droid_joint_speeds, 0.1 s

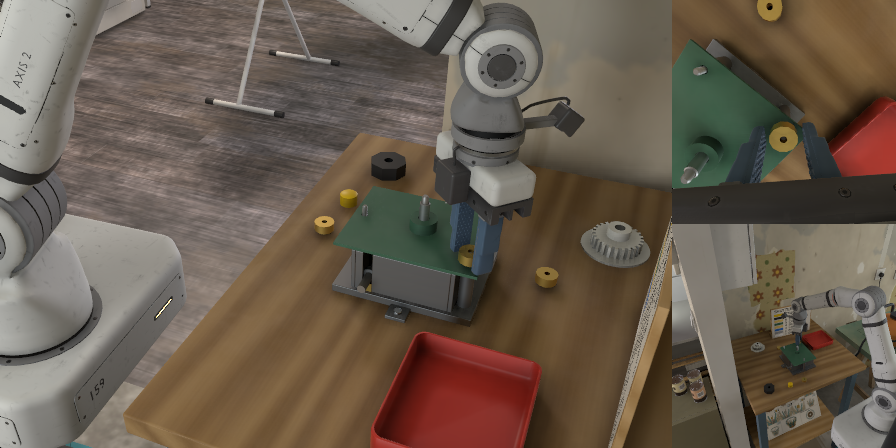R joints -12 22 97 0 61 150, 573 114 944, 0 0 -100, 67 -74 0, 34. Torso joints 385. Base. Camera 641 -534 1412, -27 78 -56, 95 33 0

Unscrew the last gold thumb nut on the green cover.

[0.00, 0.00, 0.00, 0.00, 0.00, 0.00, 1.00, 0.000, 0.000, 0.000, 0.00]
